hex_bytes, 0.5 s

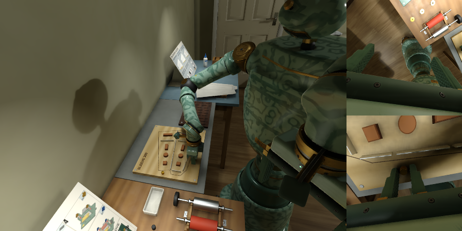R 44 730 593, 0 100 0, 25 0 97, 22. L 176 320 157, 0 100 0, -43 0 90, 110. Base. Camera 762, -5 60 80, 100 8 0

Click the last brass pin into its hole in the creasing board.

8E3B426D3800800800BE7800800800800800800000800800800
